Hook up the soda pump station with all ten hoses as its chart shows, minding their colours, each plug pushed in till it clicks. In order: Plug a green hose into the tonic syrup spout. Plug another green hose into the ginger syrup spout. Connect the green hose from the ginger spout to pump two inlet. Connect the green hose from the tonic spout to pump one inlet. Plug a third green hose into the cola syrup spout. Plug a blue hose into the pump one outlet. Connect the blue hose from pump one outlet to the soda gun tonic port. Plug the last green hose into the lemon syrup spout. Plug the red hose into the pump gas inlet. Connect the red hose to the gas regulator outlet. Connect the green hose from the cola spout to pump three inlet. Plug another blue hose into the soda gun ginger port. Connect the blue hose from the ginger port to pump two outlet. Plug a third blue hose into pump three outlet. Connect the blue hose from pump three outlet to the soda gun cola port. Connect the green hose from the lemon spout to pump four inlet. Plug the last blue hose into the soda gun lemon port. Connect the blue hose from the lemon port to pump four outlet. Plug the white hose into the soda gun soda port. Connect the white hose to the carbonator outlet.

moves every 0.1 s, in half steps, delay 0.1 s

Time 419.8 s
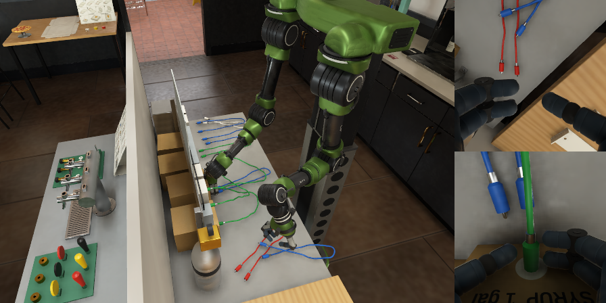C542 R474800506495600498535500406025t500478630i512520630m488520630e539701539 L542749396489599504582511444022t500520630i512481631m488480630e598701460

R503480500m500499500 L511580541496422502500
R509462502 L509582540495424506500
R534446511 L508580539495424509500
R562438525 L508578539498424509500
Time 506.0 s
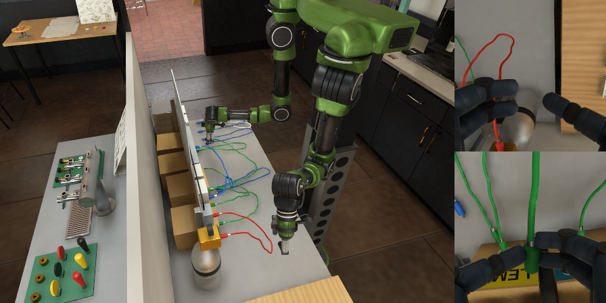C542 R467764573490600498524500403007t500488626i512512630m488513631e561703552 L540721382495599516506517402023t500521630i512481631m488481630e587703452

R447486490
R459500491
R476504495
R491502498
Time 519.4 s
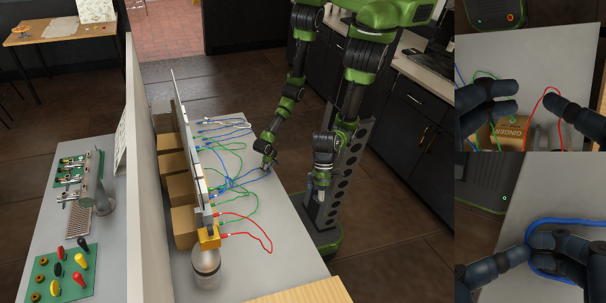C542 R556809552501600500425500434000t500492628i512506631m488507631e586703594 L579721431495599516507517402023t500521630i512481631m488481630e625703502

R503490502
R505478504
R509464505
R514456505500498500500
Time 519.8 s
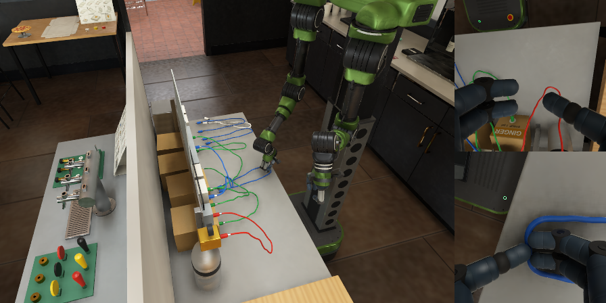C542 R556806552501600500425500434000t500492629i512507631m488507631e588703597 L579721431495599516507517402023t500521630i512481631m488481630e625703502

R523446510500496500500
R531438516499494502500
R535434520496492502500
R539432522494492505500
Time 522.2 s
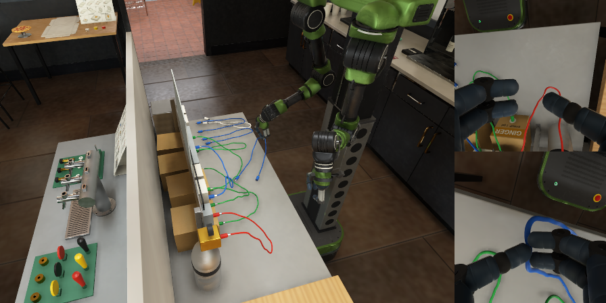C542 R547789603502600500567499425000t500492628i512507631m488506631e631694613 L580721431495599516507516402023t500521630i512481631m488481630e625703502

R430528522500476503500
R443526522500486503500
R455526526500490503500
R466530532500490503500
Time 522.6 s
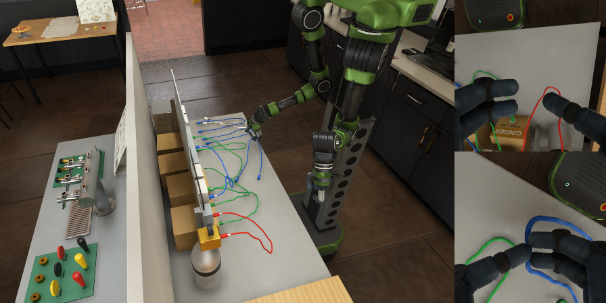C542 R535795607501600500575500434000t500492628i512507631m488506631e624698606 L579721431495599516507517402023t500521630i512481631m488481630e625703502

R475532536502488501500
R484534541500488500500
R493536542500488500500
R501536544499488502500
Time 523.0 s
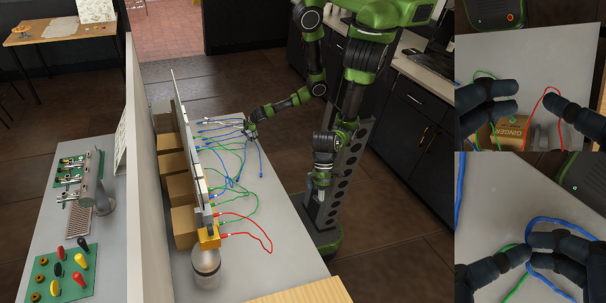C542 R532801614501600500580500440000t500492628i512507631m488506631e618700600 L579721431495599516507517402023t500521630i512481631m488481630e625703502

R505530539502490501500
R507524533502492501500
R504514521502494501500
R501506511
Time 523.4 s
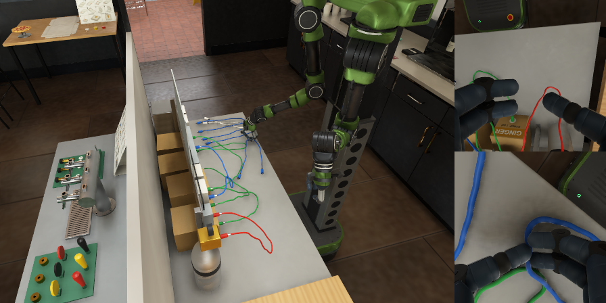C542 R532806620500600500583500444000t500492628i512506631m488506631e616700597 L579721431495599516507517402023t500521630i512481631m488481630e625703502

hold
hold
hold
R495486496
R487472490
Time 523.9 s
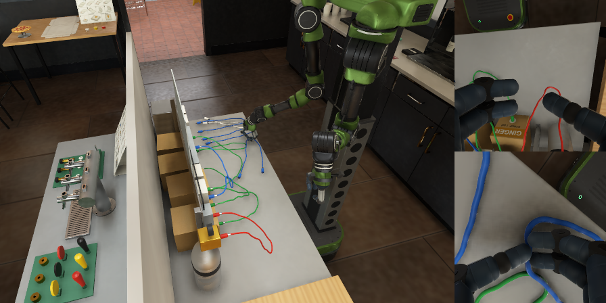C542 R532805620500600501583500445000t500493628i512506631m488506631e616700597 L579721431495599516507517402023t500521630i512481631m488481630e625703502

R481458485
R478450483500502500500
R478436473500508500500
R481420463498516499500
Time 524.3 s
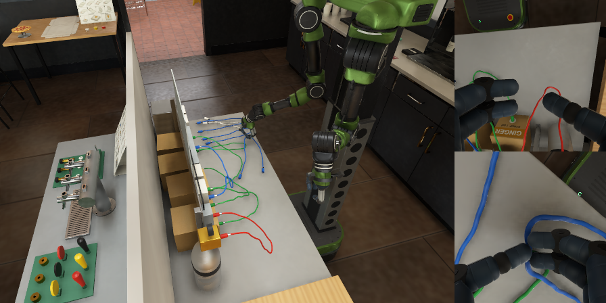C542 R528798618500600501583501444000t500493628i512506631m488506631e617700598 L579721431495599516507517402023t500521630i512481631m488481630e625703502

R493402454498526499500
R508390450500532500500
R531386450500536500500
R551388456500536500500
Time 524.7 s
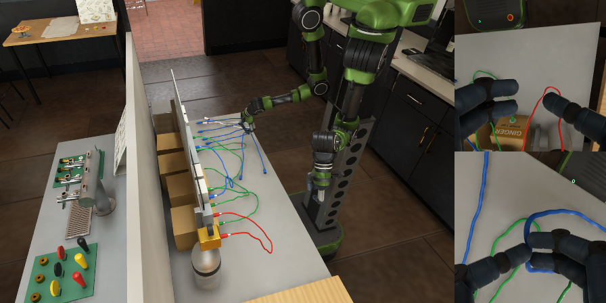C542 R528780609500600501573501432000t500493628i512506631m488506631e622699603 L579721431495599516507517402023t500521630i512481631m488481630e625703502

R568396464498534499500
R576402467498532499500
R562400459498532499500i500493496
R541394446498534499500
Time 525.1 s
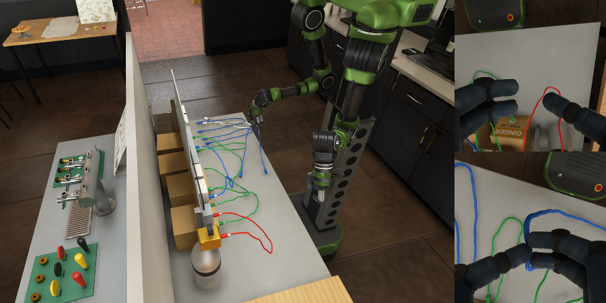C542 R541759602499600501555501416000t500493628i512506631m488506631e631694615 L580721431495599516507517402023t500521630i512481631m488481630e625703502

R519398426494522508500
R507406412489510517500
R501416400485498523500
R496422394482494527500
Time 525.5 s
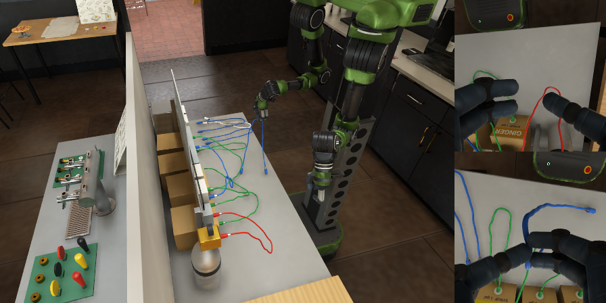C542 R543742587490599496547501412000t500493628i512506631m488506631e624694627 L579721431495599516507517402023t500521630i512481631m488481630e625703502

R494426390481492528500m500494496
R494428390482492529500
R494428390481490528500
R493428388481490528500
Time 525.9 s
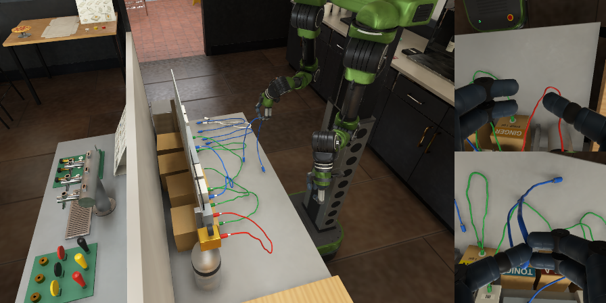C542 R542728567473595484551501414000t500493628i512506631m488506630e611697631 L579721431495599516507516402023t500521630i512481631m488481630e625703502

R491428390480492530500
R492434395479494527500
R493468427483502512500
R493510467486512495500
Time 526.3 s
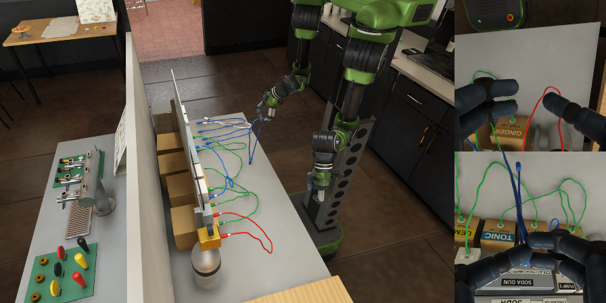C542 R540717548459587473554499416000t500493628i512506631m488506630e601700624 L579721431495599516507517402023t500521630i512481631m488481630e625703502

R493554520493520480500
R492580560500526470500
R495592585508528466500
R494592594513530467500
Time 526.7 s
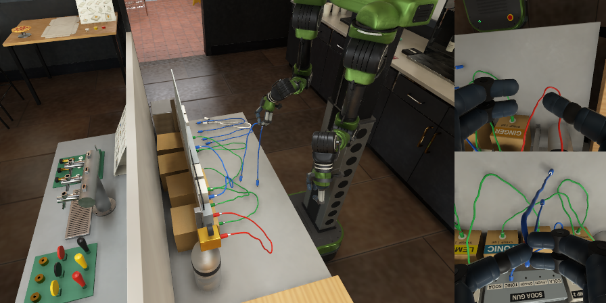C542 R538728553468592476542491410000t500493628i512506631m488506630e603700623 L579721431495599516507517402023t500521630i512481631m488481630e625703502

R495590595516530467500
R495590595517530468500
R494592594520530467500
R492592592519528469500
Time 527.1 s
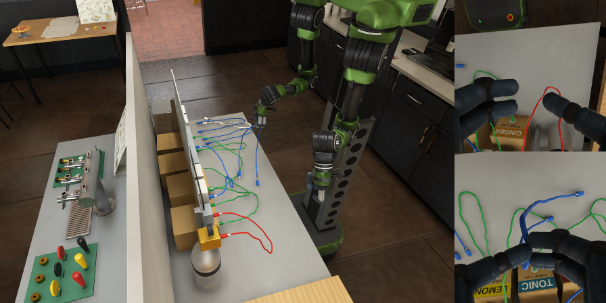C542 R537744570485598489523493403000t500493628i512506631m488506630e610700620 L579721431495599516507517402023t500521630i512481631m488481630e625703502

R492596590515522474500
R494600586511514483500
R498604582507508490500
R499608577
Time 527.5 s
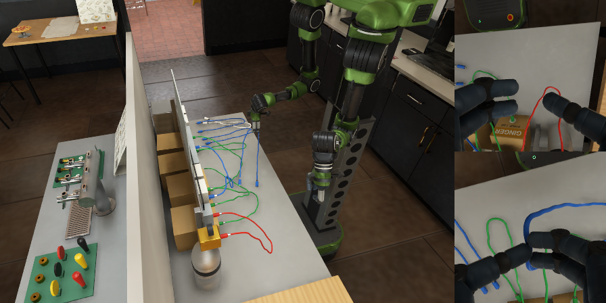C542 R536765588500600499510499400000t500493628i512506631m488506631e613701613 L579721431495599516507517402023t500521630i512481631m488481630e625703502

R498610572503504500500
R498610564
R497610556
R498608552502500501500
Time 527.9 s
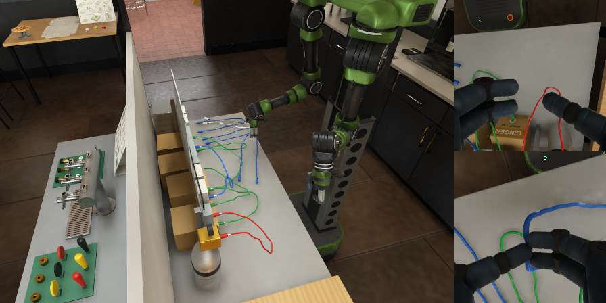C542 R535785600501600500507500400000t500493628i512506631m488506631e613701608 L579721431495599516507517402023t500521630i512481631m488481630e625703502

R497600543
R498586536
R499568527
R499552522
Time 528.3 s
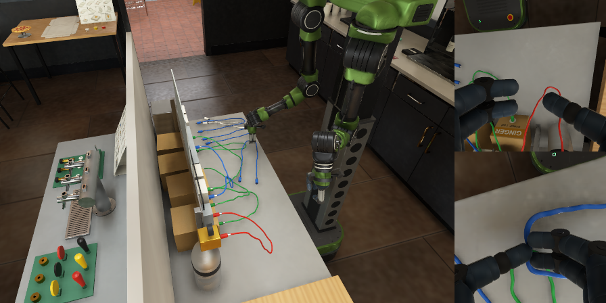C542 R534801607501600500508500400000t500493628i512506631m488506631e608702605 L579721431495599516507517402023t500521630i512481631m488481630e625703502

R500530513
R501512506
hold
R502500501
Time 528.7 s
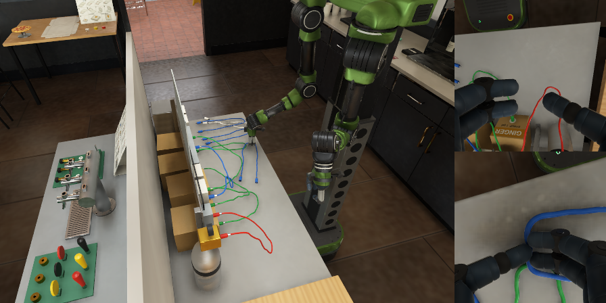C542 R534805609501600500508500400000t500493628i512506631m488506631e606702604 L579721431495599516507517402023t500521630i512481631m488481630e625703502

hold
hold
Rt500500498i500500497m500500498
Rt500488501i500512500m500513500
Rt500479502i500518500m500518500
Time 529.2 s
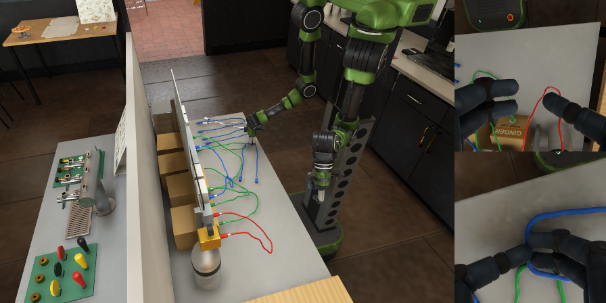C542 R534805609501600500508500400001t500490628i512508630m488509630e606702604 L579721431495599516507517402023t500521630i512481631m488481630e625703502

Rt500481502i500519501m500519501
Ri500513500
hold
hold
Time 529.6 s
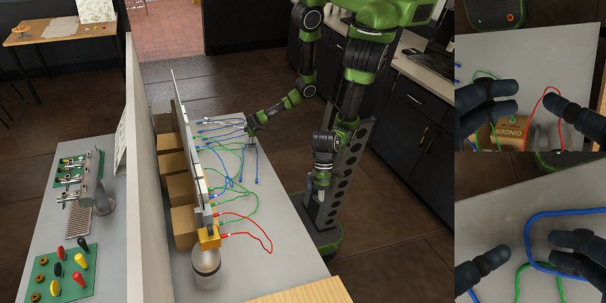C542 R534805609501600500508500400038t500472630i512527631m488527631e606702604 L579721431495599516507517402023t500521630i512481631m488481630e625703502

Rt500497500i500504500m500504500
Rt500489508i500509507m500510507
hold
Ri500507506m500507506
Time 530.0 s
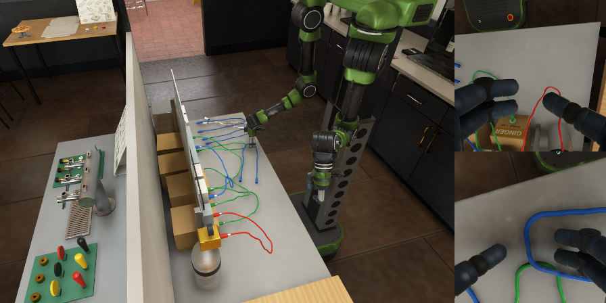C542 R534805609501600500508500400052t500465634i512533635m488534635e606702604 L579721431495599516507517402023t500521630i512481631m488481630e625703502

Ri500503503
hold
R502496501
R502484501
R502468501
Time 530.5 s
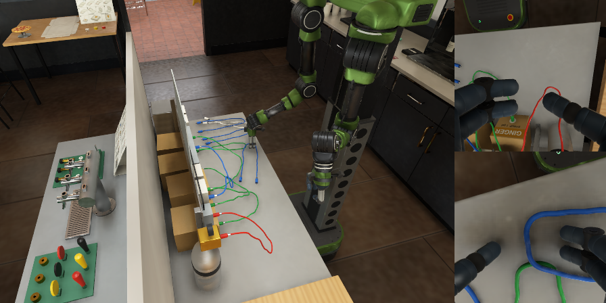C542 R534805609501600500508500400061t500460638i512538639m488538639e607702604 L579721431495599516507517402023t500521630i512481631m488481630e625703502

R502460501
R500456500
R502456501
R502458501
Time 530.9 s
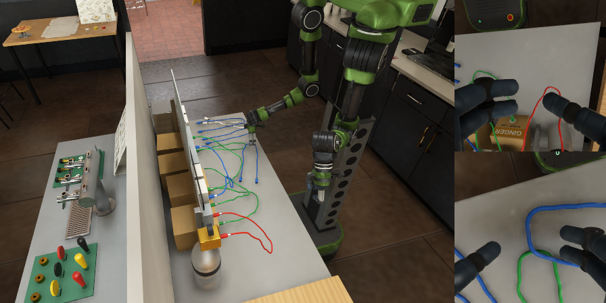C542 R534797609500600500508500400061t500460638i512538639m488538639e611702605 L579721431495599516507517402023t500521630i512481631m488481630e625703502

R500470500
hold
hold
hold
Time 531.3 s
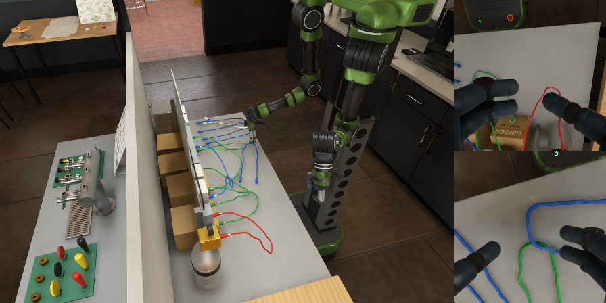C542 R534793609501600500508500400061t500460638i512538639m488538639e612701605 L579721431495599516507517402023t500521630i512481631m488481630e625703502

R497468513497494500500t500505494i500496494m500496494 L497502533498502503500
R495432526494490501500t500512492i500488492m500488492 L489504567497506508500
R489398540492486501500t500512493i500489493m500488493 L477508599494508511500
R487384546492484501500t500510497i500490497m500490497 L467510608493508512500
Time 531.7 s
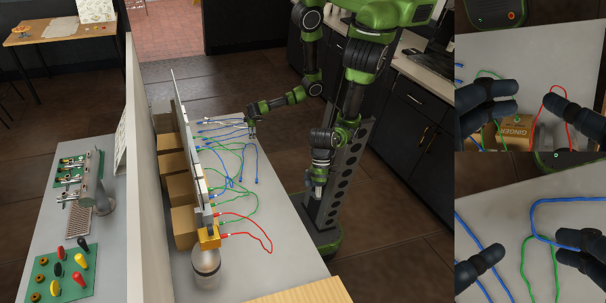C542 R533784612501600497513497401041t500471631i512529632m488528632e616700603 L577722440492599514504515401023t500521630i512481631m488481630e632702508

R482378547492482501500t500506499i500493499m500494499 L453518607495508514500
R477376546492480501500t500506499i500494499m500495499 L446526603496510512500
R477376543493480500500t500501499i500499499m500499499 L463530603496510512500
R481376544493482500500t500504498i500497498m500497499 L490528608496508512500
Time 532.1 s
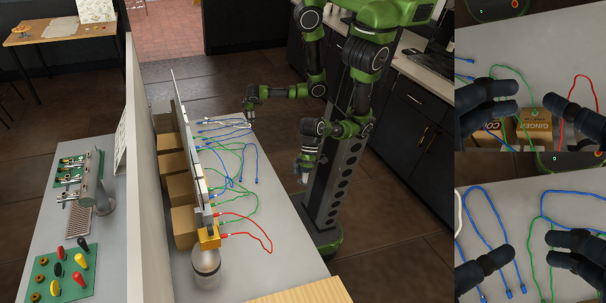C542 R529761620501600492524492403028t500477629i512522631m488522630e618700598 L568726459487599511497510401023t500521630i512481631m488481630e648698509

R491376548493482500500t500501500i500499500m500499500 L502520615497508513500
R497376550493482500500t500504498i500497499m500497499 L500514621497508513500
R495376549491482498500t500506497i500495498m500495498 L496506623497510513500
R490380545491482498500t500500501i500499500m500499500 L493500621497510513500
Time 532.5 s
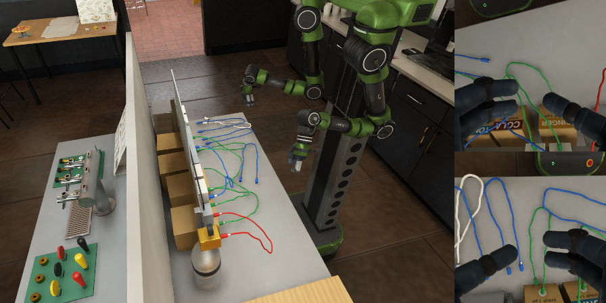C542 R527739629502599487535487407021t500481627i512519629m488519629e612701595 L567729481480598508491507401023t500521630i512481631m488481630e664693496

R487392540491484498500i500500501m500500501 L493492621497510513500
R487410533494486498500m500501502 L493486621497510513500
R491442521497490498500t500499501 L493488614499508512500
R496472512 L493494598500508510500
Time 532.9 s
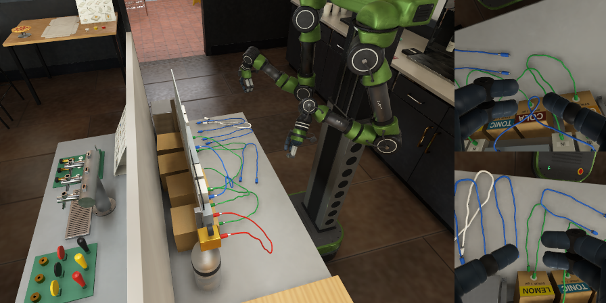C542 R525722635504598483543483411023t500480629i512519630m488519631e601703597 L565727501472596507485503401023t500521630i512481631m488481630e656694474

L496500565
L498500532
hold
hold
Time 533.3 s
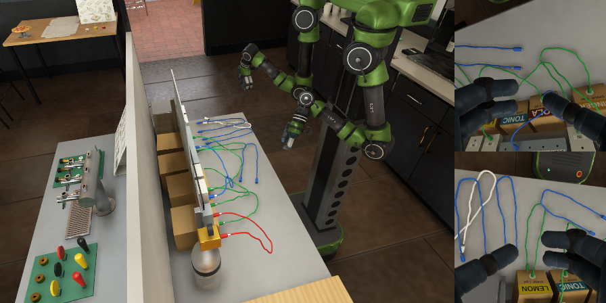C542 R525721636505598483543482412023t500480629i512519630m488519631e599703598 L564727510470595507483502401023t500521630i512481631m488481630e650696471

hold
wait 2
L500500500
R501500498
L500500500
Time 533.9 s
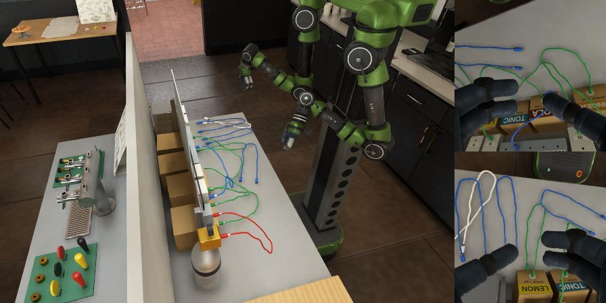C542 R525721635505598483543483412023t500480629i512519630m488519631e600703598 L564727510470595508483503402023t500521630i512481631m488481630e650696471

hold
hold
B503499500
L501500498499500502500 B512494500
B524486500
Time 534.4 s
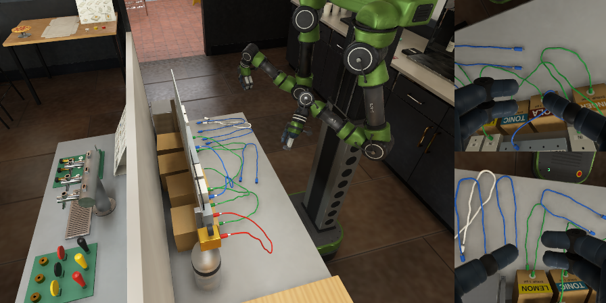C542 R525721635505598483543483412023t500480629i512519630m488519631e599703598 L564727510470595508483503402023t500521630i512481631m488481630e649696471

B535478500
L485502506 B544473500
B548470500
B547471499
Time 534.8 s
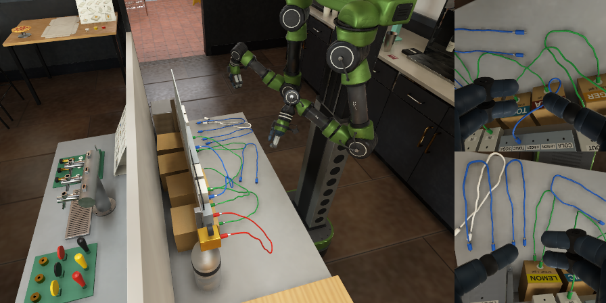C542 R502722642505598483543483412023t500480629i512519630m488519631e577703605 L542727516469595507483502401023t500521630i512481631m488481630e627696478

B542474499
B534480500
B522487500
hold
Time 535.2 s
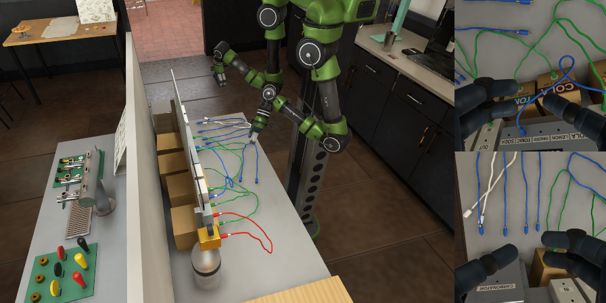C542 R485722647505598483543482412023t500480629i512519630m488519631e563703609 L525727521470595507483502402023t500521630i512481631m488481630e613696482

hold
hold
hold
hold
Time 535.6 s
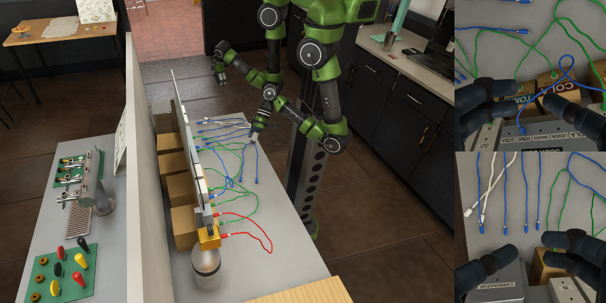C542 R487721647504598483543483411023t500480629i512519630m488519631e561703609 L526727521469595507483502402023t500521630i512481631m488481630e611696482

hold
hold
hold
hold
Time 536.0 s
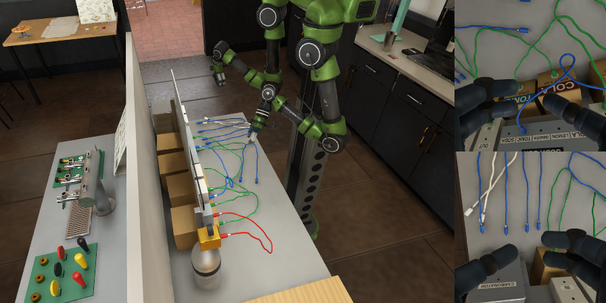C542 R485722647505598483543482411023t500480629i512519630m488519631e560703610 L524727521470595507483502402023t500521630i512481631m488481630e610696483

hold
L501530506502484501500
L492564514505468504500
L487596520509454505500
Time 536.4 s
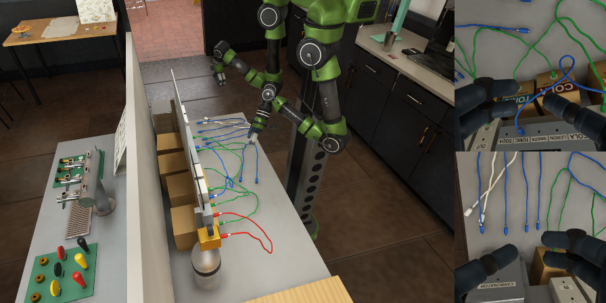C542 R486721647505598483543483411023t500480629i512519630m488519631e561703610 L524732522468595506491503400023t500521630i512481631m488481630e609696483

L485608523515448504500
L485614523519440502500
L486614522521436499500
L486610522522432494500
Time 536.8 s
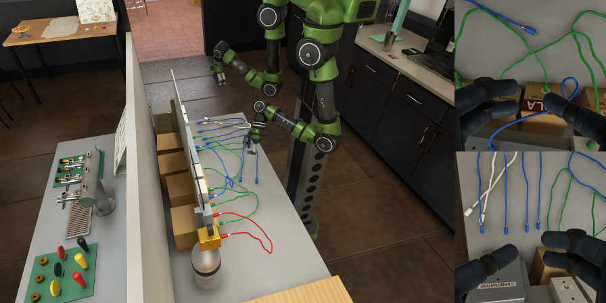C542 R486721647505598483543483411023t500480629i512519630m488519631e561703610 L521752526465594503526513404023t500521630i512481631m488481630e604699488

L486606522522430491500
L484602521520428487500
L485598519515428484500
L487594517511430479500
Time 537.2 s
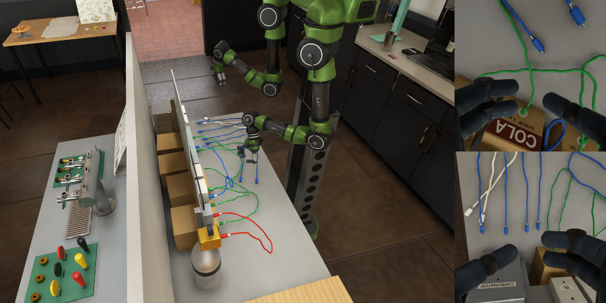C542 R486721647505598483543483411023t500480629i512519630m488519631e561703610 L518772530470595500565520427023t500521630i512481631m488481630e595702497

L489594514508430476500
L490592513502432471500
L491592511497436468500
L493584510499442472500
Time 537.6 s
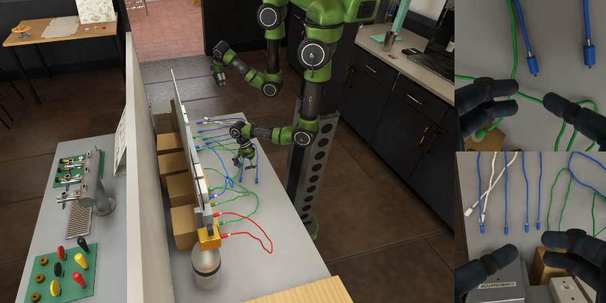C542 R486721647505598483543483411023t500480629i512519630m488519631e561703610 L517787532485599494590511458023t500521630i512481631m488481630e584703504

L495572506502452481500
L498546503502468491500
hold
hold
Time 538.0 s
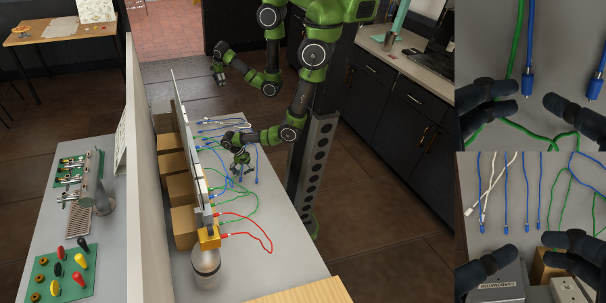C542 R486722647505598483543482411023t500480629i512519630m488519631e561703610 L516799533499600491599500484023t500521630i512481631m488481630e569703511

hold
hold
hold
hold
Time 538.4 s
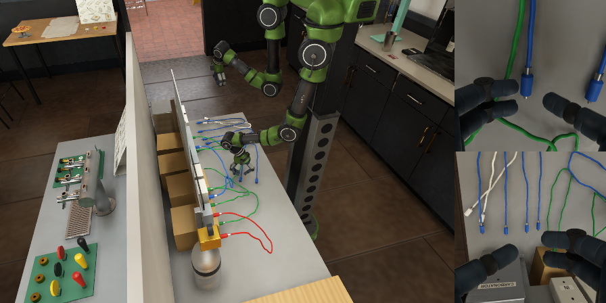C542 R486722647505598483543482411023t500480629i512519630m488519631e561703610 L516799533499600492599500484023t500521630i512481631m488481630e569703511

L501520498
L501538498503500500500
L501544498
L500540500
